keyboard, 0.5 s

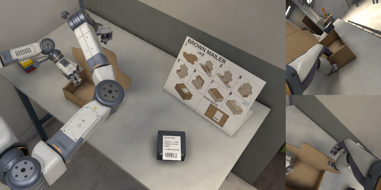R -182 896 991, 0 100 0, 56 0 83, 29, tips 15 24 125, 24 68 125, 7 68 125, -10 40 66, -21 39 59. L -343 1168 995, 26 96 -12, -76 28 58, 11, tips 15 -35 123, 23 -60 123, 6 -62 122, -10 -43 55, -22 -42 51. Base. Camera 1219, 0 79 62, 100 0 0

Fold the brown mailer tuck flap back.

R> a1 f28 s1 x20 thumb 0 9 0 index 0 -8 0 middle 0 -7 0
